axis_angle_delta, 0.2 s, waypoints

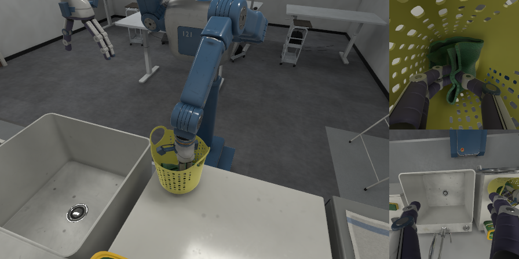R 547 -225 392, 0 0 -100, 0 100 0, 126, tips 0 -75 146, 12 74 147, -12 74 147. L 635 112 68, -5 -8 -100, -84 -54 9, 3, tips 0 10 143, 12 -10 145, -12 -10 145. Camera 1067 277 650, -72 -21 -66, -31 95 4

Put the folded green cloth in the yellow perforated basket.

right position: 0.0 0.0 0.0; rotation: 0.15 -0.99 0.01 0.1
left position: 0.2 0.0 1.0; rotation: 0.57 -0.82 0.07 1.8; gripper: 0.0; thumb: 0.0 -0.3 -0.1; index: 0.0 0.2 -0.1; middle: 0.0 0.2 -0.1
